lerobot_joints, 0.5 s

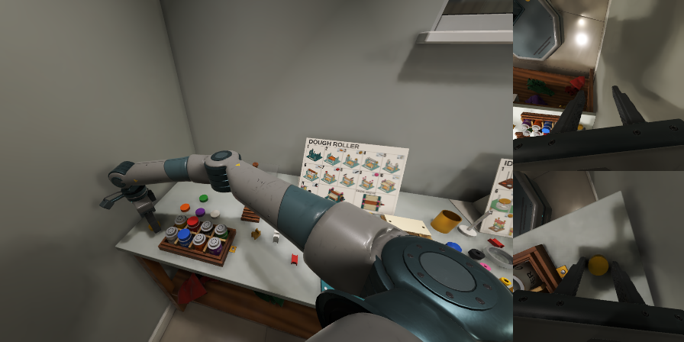R joints 82 1 -94 52 -94 82 -47, 729 34 14, 0 0 -100, 99 17 0, 54. L joints 72 81 -43 131 102 -99 20, 435 407 269, 23 -13 -96, 50 87 0, 58. Torso joints 669. Base. Head -36 36. Camera 126 -48 610, 65 -48 -59, -59 -81 0
{"right_j1.pos": 82.1, "right_j2.pos": 0.7, "right_j3.pos": -93.5, "right_j4.pos": 52.5, "right_j5.pos": -94.3, "right_j6.pos": 81.9, "right_j7.pos": -47.4, "right_grip.pos": 42, "left_j1.pos": 71.8, "left_j2.pos": 81.5, "left_j3.pos": -43.3, "left_j4.pos": 131.0, "left_j5.pos": 101.5, "left_j6.pos": -98.9, "left_j7.pos": 20.3, "left_grip.pos": 45, "t1.pos": 668.6, "forward.pos": 0.0, "left.pos": 0.0, "turn_left.pos": 0.0, "pan.pos": -35.9, "tilt.pos": 35.9}

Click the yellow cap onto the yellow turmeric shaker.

{"right_j1.pos": 82.2, "right_j2.pos": 0.6, "right_j3.pos": -93.5, "right_j4.pos": 52.3, "right_j5.pos": -94.2, "right_j6.pos": 82.2, "right_j7.pos": -47.5, "right_grip.pos": 23, "left_j1.pos": 71.8, "left_j2.pos": 81.5, "left_j3.pos": -43.3, "left_j4.pos": 131.0, "left_j5.pos": 101.5, "left_j6.pos": -98.9, "left_j7.pos": 20.3, "left_grip.pos": 45, "t1.pos": 668.6, "forward.pos": 0.0, "left.pos": 0.1, "turn_left.pos": 0.0, "pan.pos": -35.8, "tilt.pos": 35.9}
